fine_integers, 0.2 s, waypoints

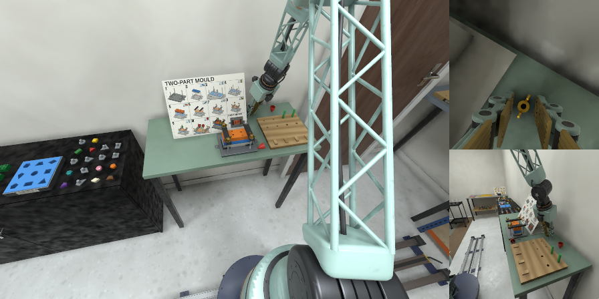R 901 -143 31, 33 14 -94, 40 -92 0, 34. Camera 56 195 726, 63 -13 -76, -20 -98 0
90143,-14291,3100,-29608,-6143,-5424,3399

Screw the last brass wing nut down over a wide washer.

90161,-14185,3101,-29613,-6137,-5415,900
